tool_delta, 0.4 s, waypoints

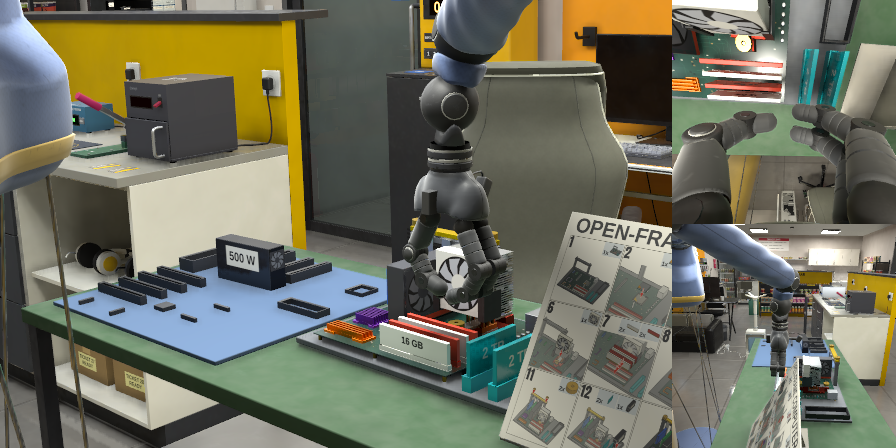R 139 438 1365, -1 100 -2, 68 0 -73, 16, tips 0 -20 161, 15 19 163, -15 19 162. Base. Camera 577, -1 24 97, 100 4 0

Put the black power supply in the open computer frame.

R500500500500500500636t500431516i500570516m500571516 B500500500
